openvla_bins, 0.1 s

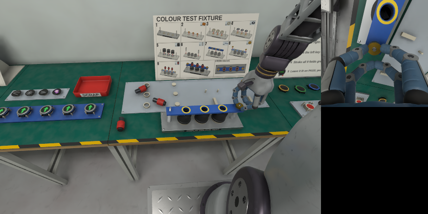R 335 -14 581, 0 63 78, -41 -71 58, 20, tips 19 -18 146, 18 19 146, -18 5 141, -18 -5 141. Base. Head -4 51. Camera 546, 0 -63 -78

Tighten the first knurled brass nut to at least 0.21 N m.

128 130 126 128 156 162 11 128 128 128 128 128 128 128 128 128 128 128 128 128 128 128 128 128
